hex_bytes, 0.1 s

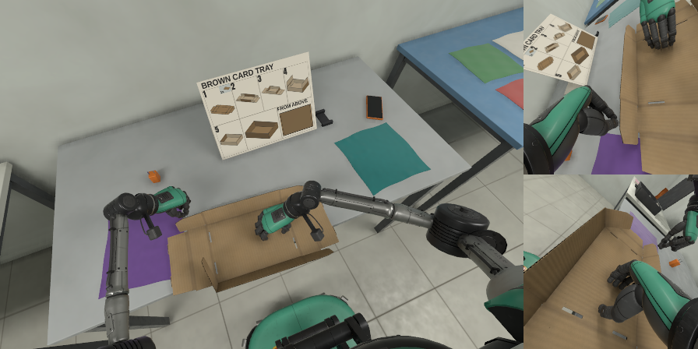R 11 784 243, -1 100 0, -96 -1 -28, 47, tips 16 16 124, 21 78 126, 4 77 125, -12 78 122, -28 80 109. L -277 726 297, 1 100 -1, -70 0 -72, 0, tips 15 -39 125, 17 -50 125, 6 -43 71, -9 -40 63, -21 -39 57. Base. Camera 1601, -3 86 51, 100 4 0

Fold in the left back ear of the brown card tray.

80080080D8008008008728008008008008008008008008008008008008008008007FE7FC855800800800FFF80080080080080080080080D80580080D813800800800800800800
